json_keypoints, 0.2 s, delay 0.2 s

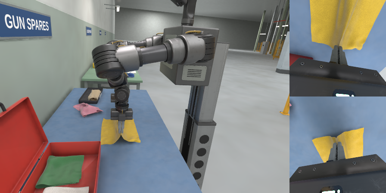R 390 -124 870, 0 0 -100, -100 -5 0, 2. L 379 127 870, 1 0 -100, -100 -5 -1, 2. Base. Camera 399 973 1351, -15 -94 -32, -99 13 7
{"right": {"points": [389.3, -123.8, 989.5, 400.9, -123.0, 869.5, 378.6, -124.2, 869.5]}, "left": {"points": [378.3, 126.6, 989.6, 367.8, 125.9, 869.6, 390.1, 127.1, 869.7]}, "base": [0.0, 0.0, 0.000]}

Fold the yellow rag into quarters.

{"right": {"points": [395.4, -123.8, 1048.8, 405.6, -123.2, 928.8, 385.3, -124.4, 928.8]}, "left": {"points": [384.6, 127.5, 1048.8, 374.8, 127.3, 928.8, 394.8, 128.3, 928.8]}}
